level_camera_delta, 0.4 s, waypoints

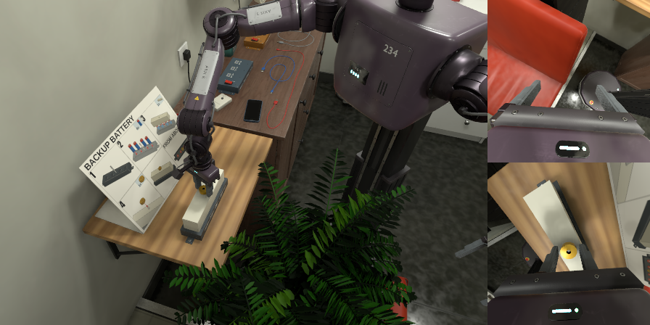R -123 913 719, 0 100 0, -77 0 64, 41. L 562 819 378, -56 83 -4, -11 -3 99, 110. Base. Camera 1879, 1 74 68, 100 -1 0

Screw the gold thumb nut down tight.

R500500500500397500500 L500500500500500500500 B500500500
